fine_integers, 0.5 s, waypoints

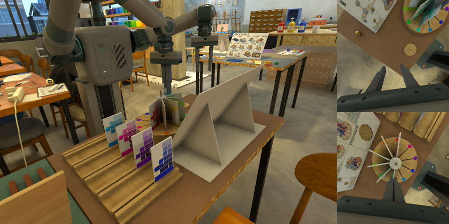R 502 30 152, 0 -1 -100, -95 -30 0, 3. L 503 305 190, 0 0 -100, -72 -70 0, 52. Base. Camera 1090 -546 431, -65 63 -43, 71 70 -6
50172,2950,15231,25307,-18524,43,277,50263,30453,18984,28941,-12210,-34,5184,0,0,0

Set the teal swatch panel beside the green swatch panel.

50100,3010,14251,25308,-18525,43,0,50278,30438,18981,28950,-12212,-40,5185,0,-7,1
